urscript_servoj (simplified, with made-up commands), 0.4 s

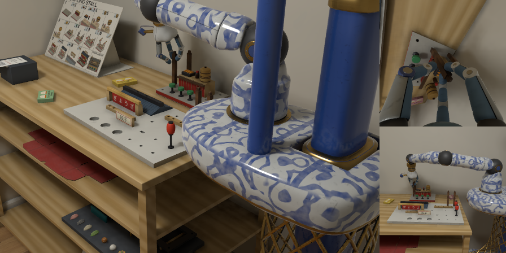R joints -13 79 -74 59 57 66 54, 653 -255 138, 2 -38 -93, -7 -92 38, 17, tips 0 -22 147, 13 5 148, -12 7 147. Torso joints 590. Base. Camera -579 870 647, 64 -63 -43, -70 -72 1
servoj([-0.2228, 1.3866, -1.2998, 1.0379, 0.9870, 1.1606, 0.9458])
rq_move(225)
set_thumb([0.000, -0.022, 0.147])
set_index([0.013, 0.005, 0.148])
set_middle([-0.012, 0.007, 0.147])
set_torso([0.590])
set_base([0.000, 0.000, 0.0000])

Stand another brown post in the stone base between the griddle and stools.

servoj([-0.2354, 1.3924, -1.3112, 1.0455, 0.9801, 1.1557, 0.9708])
rq_move(252)
set_index([-0.004, 0.003, 0.140])
set_middle([0.005, 0.005, 0.140])
